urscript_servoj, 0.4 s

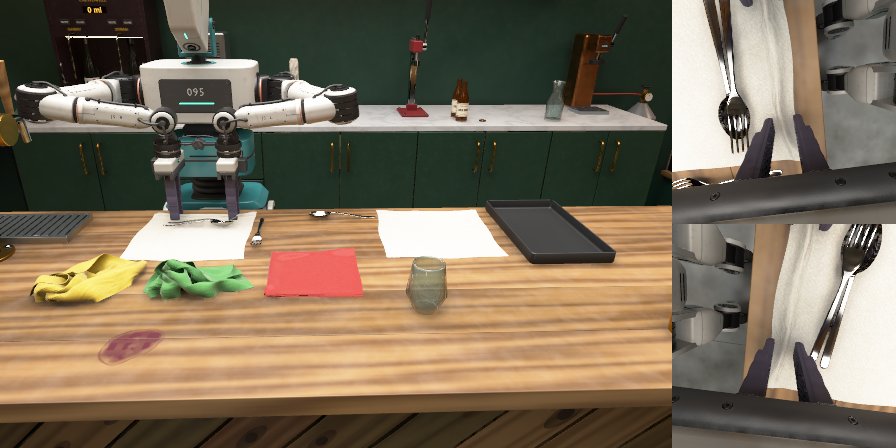R joints 94 23 -100 122 89 -81 8, 315 -47 933, 0 0 -100, 100 1 0, 28. L joints 92 37 -99 129 87 -83 2, 316 112 933, 0 0 -100, -100 0 0, 28. Torso joints 397. Base. Camera 1599 353 1463, -91 3 -40, 3 100 1
servoj([1.6451, 0.3943, -1.7459, 2.1259, 1.5555, -1.4116, 0.1426]) # right
rq_move(199) # right
servoj([1.6120, 0.6410, -1.7258, 2.2521, 1.5168, -1.4480, 0.0397]) # left
rq_move(200) # left
set_torso([0.397])
set_base([0.000, 0.000, 0.0000])

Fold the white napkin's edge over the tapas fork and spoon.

servoj([1.6373, 0.3991, -1.7508, 2.1008, 1.5504, -1.4074, 0.1214]) # right
rq_move(222) # right
servoj([1.6062, 0.6411, -1.7279, 2.2255, 1.5135, -1.4445, 0.0218]) # left
rq_move(221) # left
set_base([0.000, 0.000, -0.0001])
